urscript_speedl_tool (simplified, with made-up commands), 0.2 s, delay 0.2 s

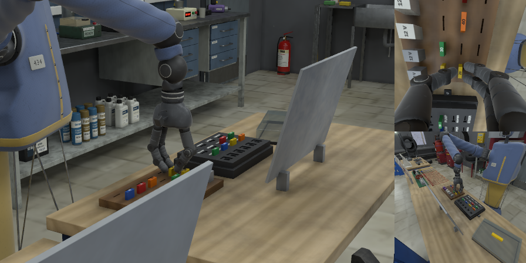R -62 573 1686, 0 100 1, -87 -1 50, 12, tips 0 -18 176, 15 17 178, -15 17 178. Base. Camera 624, 0 27 96, 100 -1 0

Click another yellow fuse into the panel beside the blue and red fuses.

speedl(in_tool([0.000, 0.000, 0.000, 0.00, 0.00, 0.00]), a=5)
rq_move(248)
set_thumb([0.000, 0.019, -0.001])
set_index([0.000, -0.018, 0.004])
set_middle([0.000, -0.024, 0.000])
set_base([0.000, 0.000, 0.00])
